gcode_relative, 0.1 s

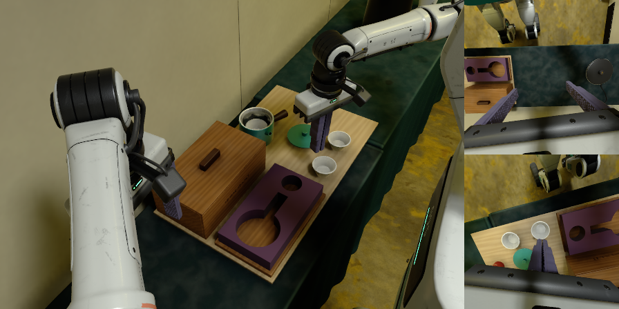R 388 -310 90, 1 0 -100, 50 87 0, 3. L 480 180 297, 0 0 -100, 0 100 0, 128. Base. Camera 208 391 814, 35 -59 -73, -88 -47 -4

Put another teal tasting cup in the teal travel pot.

T1 G91 G1 X-5.5 Y1.1 Z-5.6 A0.0 B0.0 C0.0 S6.3
